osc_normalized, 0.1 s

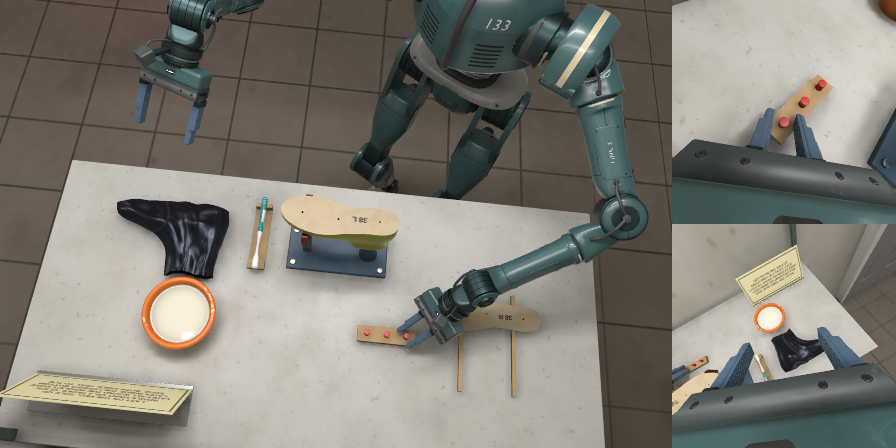R 626 -328 400, 70 12 -71, 17 -98 0, 90. L 601 242 32, 63 -32 -70, -44 -90 1, 28. Base. Camera 927 213 1346, -32 -18 -93, -57 82 4

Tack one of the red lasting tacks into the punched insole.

[0.000, 0.000, 0.000, 0.000, 0.000, 0.000, -0.64, -0.001, 0.002, -0.002, 0.000, 0.000, 0.000, 0.48, 0.000, 0.000, 0.000]
